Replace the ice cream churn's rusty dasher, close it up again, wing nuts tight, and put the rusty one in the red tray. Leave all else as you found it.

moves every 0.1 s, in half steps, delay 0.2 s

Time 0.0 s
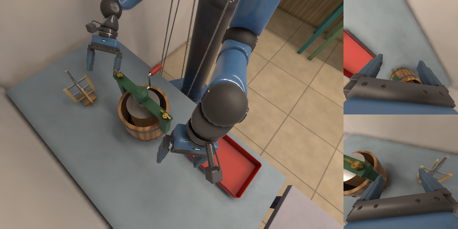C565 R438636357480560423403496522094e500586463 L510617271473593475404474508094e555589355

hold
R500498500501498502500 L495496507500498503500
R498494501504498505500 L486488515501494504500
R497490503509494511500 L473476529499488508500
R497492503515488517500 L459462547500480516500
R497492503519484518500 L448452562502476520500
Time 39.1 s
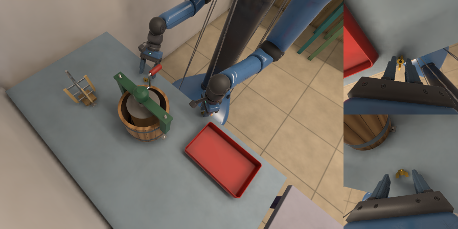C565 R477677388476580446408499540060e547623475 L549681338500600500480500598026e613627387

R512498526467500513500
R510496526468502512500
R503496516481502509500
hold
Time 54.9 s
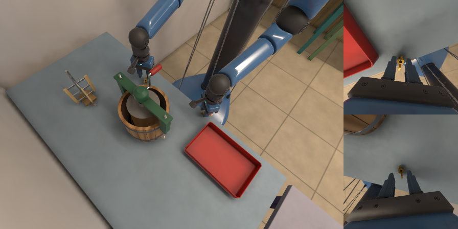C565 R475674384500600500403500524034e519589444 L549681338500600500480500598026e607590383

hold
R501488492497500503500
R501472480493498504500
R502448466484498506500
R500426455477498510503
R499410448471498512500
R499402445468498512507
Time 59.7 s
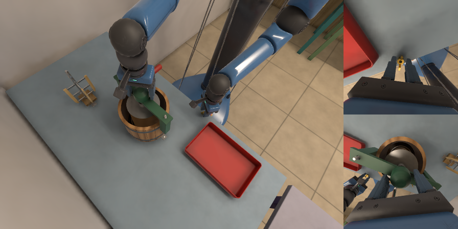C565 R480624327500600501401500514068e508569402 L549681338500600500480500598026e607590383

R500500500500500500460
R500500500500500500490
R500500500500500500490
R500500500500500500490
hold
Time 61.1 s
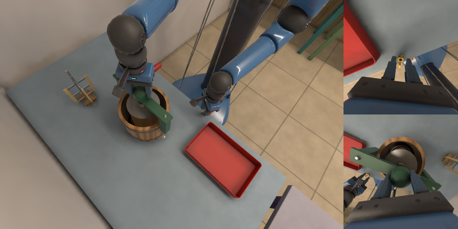C565 R480621327500600501401500514051e508569402 L549676338499600499480500598026e609590384

R490470570493500498500 L423422488483502529517
R484500591493500498500 L409428487484502527500
R478518596492500499500 L405430485486502526522
R477530598493500498500 L406432484489502523500
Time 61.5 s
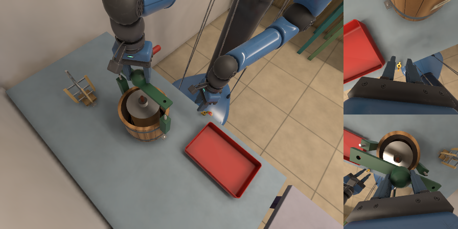C565 R479612337501600496401501514051e508574408 L535659336480597489480507598037e613590387

R475536593493500498500 L409432484494502521503
R474542589493500498500 L412428484499502520500
R473548588494500500500 L415426484502504520500
R469552583497502500500 L416428486504506520500
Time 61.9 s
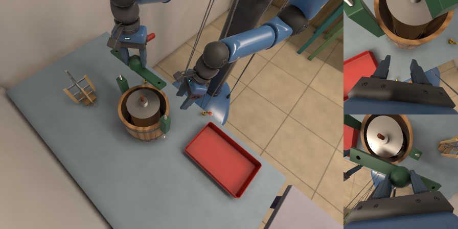C565 R473620358502599490401504513051e511584428 L514644332464592483480510597054e607590383

R466556580497502500500 L416430486506506519500
R461560574 L419444486507504517500
R456566565 L427462487507504517500
R451572551506500500500 L450488491505504514500
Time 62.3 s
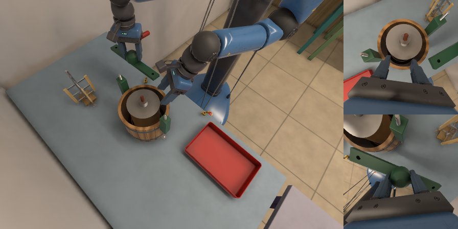C565 R466633376503599486401504514051e516588442 L495629329450586488483504598054e595589376

R448576538508500501500 L472510495
R445578519510500502500 L490512498500500503500
R445580501511500504500
R451578484513500502500
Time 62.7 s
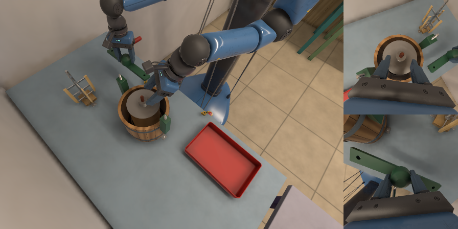C565 R455651387503599490401504514051e515589445 L485627328444582492484499599054e588588372

R461576473513500502500
R472568474510500502500
R484558482
R494542490501500502500
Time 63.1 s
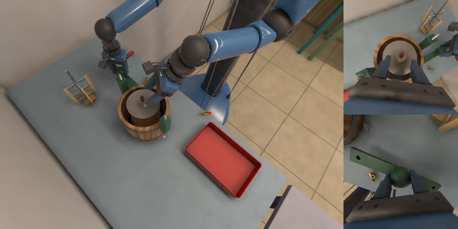C565 R445670383501600499401501514051e503584435 L485628328443582491484500599054e588588372

R502526496501500502500
R503510497
hold
hold
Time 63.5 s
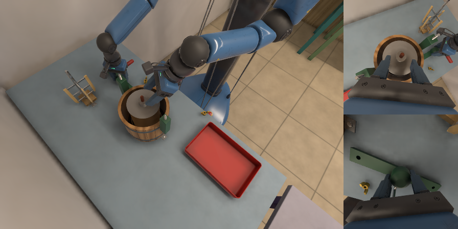C565 R444680382500600501401500514051e495579427 L485628328443582491484500599054e588588372

hold
hold
L494508500
L486518499
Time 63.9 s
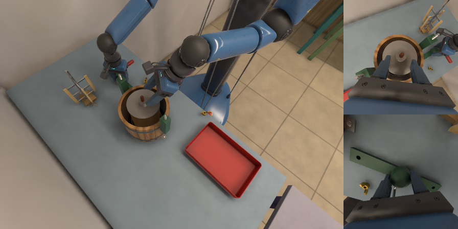C565 R444680382500600501401500514051e495579427 L486628328443582491484500599054e588588372

L479528497
L476534497
L479530497498500501500
L485522498
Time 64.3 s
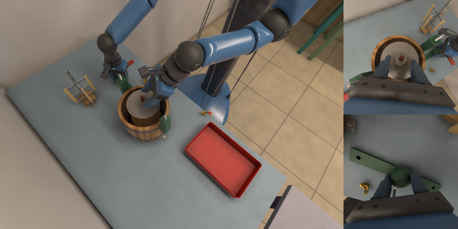C565 R444680382500600501401500514051e495579427 L482633327443582491484500599054e586587371

L492510499
hold
hold
R500500500500500500517 L503498500500500500460
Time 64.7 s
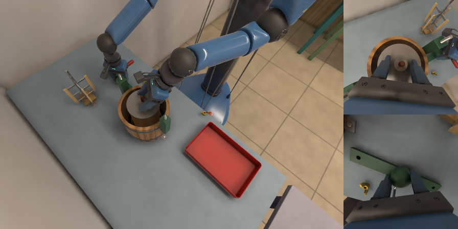C565 R444680382500600501401500514051e495579427 L479637327443582491484500599054e583586370

L503500500500500500460
L500500500500500500460
L500500500500500500460
L500498500500500500466
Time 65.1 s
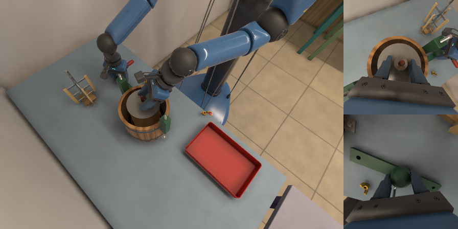C565 R444680382500600501401500514059e494578426 L479637327443582491484500599041e583586370

hold
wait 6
L499498498
hold
hold
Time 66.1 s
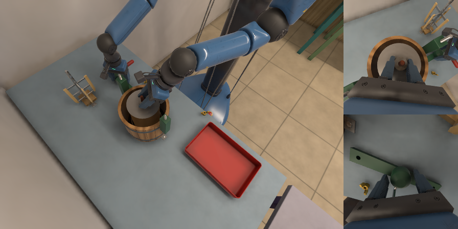C565 R444680382500600501401500514068e494578426 L479637327443582491484500599033e583586370

R501486502 L500482500
R500470500 L500464500
R500452500 L500438500
R500440500498502501500 L505426503
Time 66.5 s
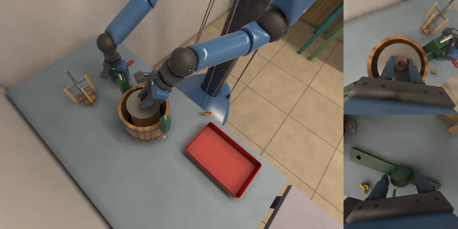C565 R444679382500600501401500514068e495579427 L479636327444582491484500599033e583586370

R493440492490506506500 L511418504
R481444482481512509487 L522424504
R465448472475516511500 L553454506
R454448466471516512475 L584486511
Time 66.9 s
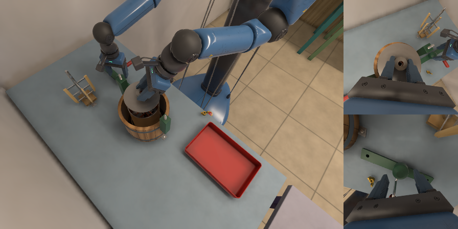C565 R443667381498600497401499516068e501583433 L480621327443582491484500599033e583586370

R444442464468516512500 L600514514499500498500
R438434466468518512485 L604534512
R434428470470518511500 L601548512
R434424473470518511500 L596556512
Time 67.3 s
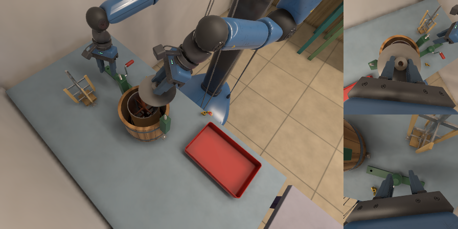C565 R434655374488597477404495529043e503584436 L496616329443582490484501599033e595589375

R431422476470518511500 L587566509
R434428476468516509500 L582572505
R444448475470514508500 L572582503
R456472477475512508500 L557592501
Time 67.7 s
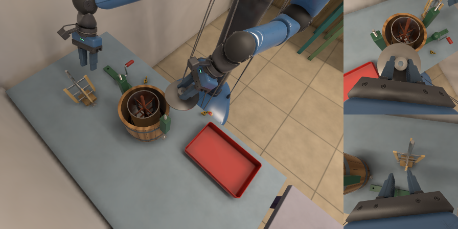C565 R419639368476588458410496543035e499583437 L517628331443582490484501599033e612590387

R472496480486508505500 L533600495
R485512483493504501500 L511606491500500500500
L489606488
L475600487500500500500
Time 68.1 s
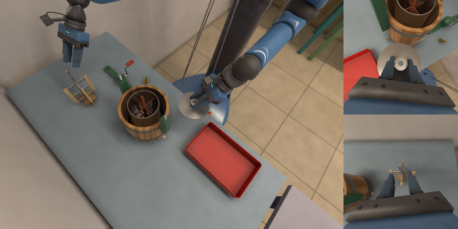C565 R409632363467578446414500551035e496582437 L529648331443582491484501599033e617589393

R500500500 L476588491
L486574496
L494552500
L498532501500500500522
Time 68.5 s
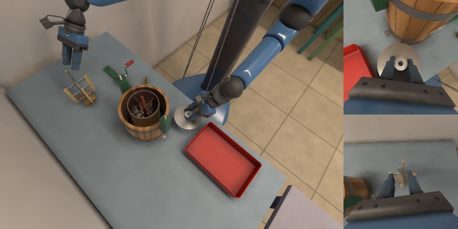C565 R408633362467577445414500552035e495582436 L525671328443582491485500599033e610590386

L500514500
hold
hold
hold
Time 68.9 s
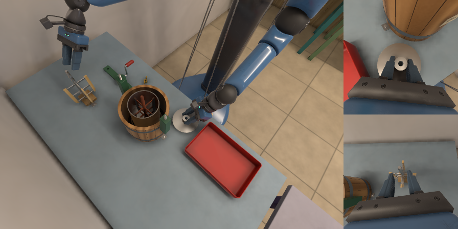C565 R408633362467577445414500552035e495582436 L525679328443582491485500599033e606590382

hold
hold
hold
L507488502
L517474504
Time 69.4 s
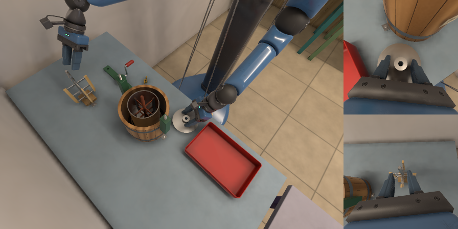C565 R408633362467577445414500552035e495582436 L525679328443582491484500599055e606590382

L524452506500500503500
L522432510498502504492
L496416511495500504500
L465408509495500504486
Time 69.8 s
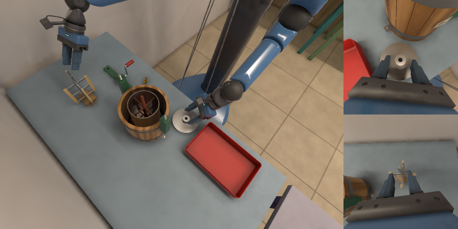C565 R408633362467577445414500552035e495582436 L528671329442581491485500599055e610590387

L441412506495500507500
L430418503497502508494
L424420498498502513500
L419422496498502515500
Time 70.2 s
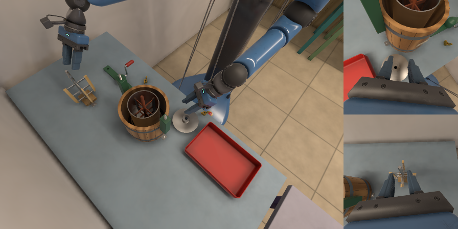C565 R408633362467577445414500552035e495582436 L520652331439578488485503599036e615589390

L415426494499502520500
L416432492500504524500
L413446489501504528500
L416466486501504528500
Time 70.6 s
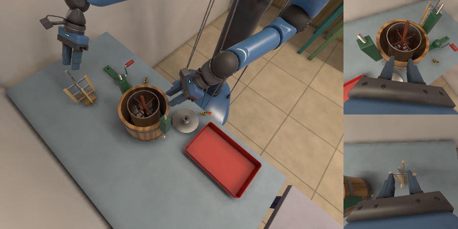C565 R408633362467577445414500552035e495582436 L502636330429570488486503599035e609590384

L438488490500502518500
L463506495
L486508499
hold
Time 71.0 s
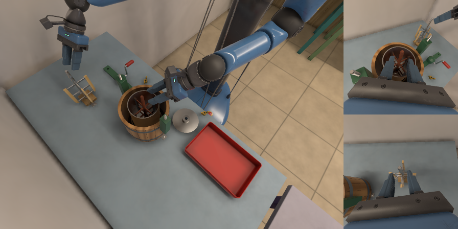C565 R408633362467577445414500552035e495582436 L486630328419558490488500599035e601590378

hold
hold
hold
L499500498
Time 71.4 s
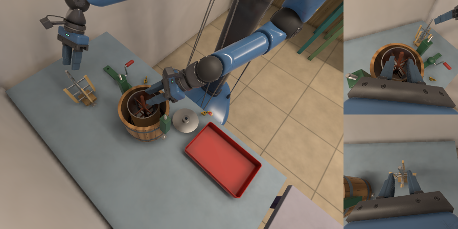C565 R408633362467577445414500552035e495582436 L485631328419558490488500599035e599590378

hold
L500500500
hold
hold
